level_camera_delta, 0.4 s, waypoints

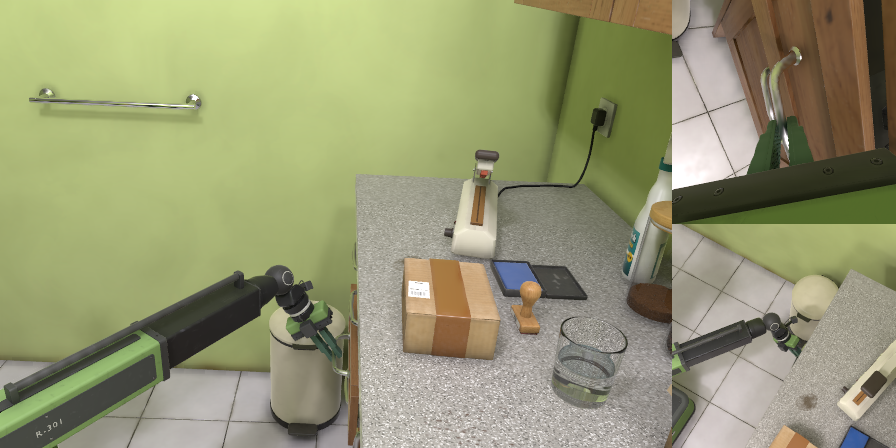R 31 906 1198, 56 83 -1, 83 -56 -4, 12. Camera 940, 2 41 91, 100 -4 0

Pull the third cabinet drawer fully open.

R339501503499499501489
